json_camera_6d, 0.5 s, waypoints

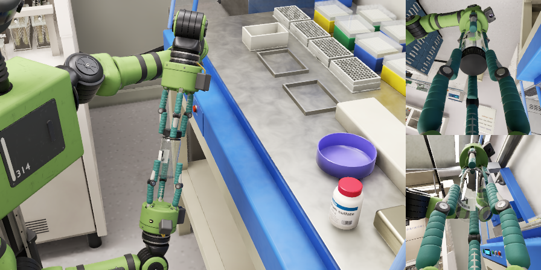R -79 68 1103, 16 -98 -11, 93 19 -31, 42. L -66 -10 1095, -17 98 11, 78 7 62, 38. Camera 742, -1 -82 -57
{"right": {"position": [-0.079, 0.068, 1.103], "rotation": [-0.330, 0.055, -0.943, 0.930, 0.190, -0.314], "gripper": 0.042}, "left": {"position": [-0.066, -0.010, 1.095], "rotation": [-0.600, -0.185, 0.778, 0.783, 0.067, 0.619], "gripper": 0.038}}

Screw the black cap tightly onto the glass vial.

{"right": {"position": [-0.079, 0.067, 1.103], "rotation": [-0.285, 0.065, -0.956, 0.945, 0.188, -0.269], "gripper": 0.076}, "left": {"position": [-0.067, -0.010, 1.095], "rotation": [-0.542, -0.186, 0.820, 0.825, 0.071, 0.561], "gripper": 0.001}}
